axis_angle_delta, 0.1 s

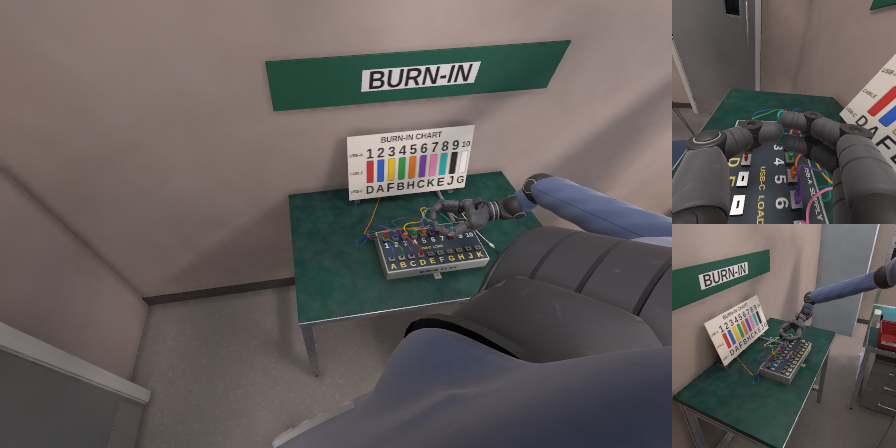R 476 -690 168, 54 80 -26, 84 -54 8, 0, tips 0 -12 158, 15 5 160, -15 9 160. Base. Head -35 50. Camera 116 -56 954, 52 -36 -77, -57 -82 0

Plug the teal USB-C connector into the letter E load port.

position: -3.6 1.3 -2.3; rotation: 0.80 -0.56 0.22 6.0; gripper: 0.0; thumb: 0.0 0.6 -0.3; index: 0.0 -0.4 -0.3; middle: 0.0 -0.6 -0.3
base: 0.0 0.0 0.0
head: 0.1 -0.1
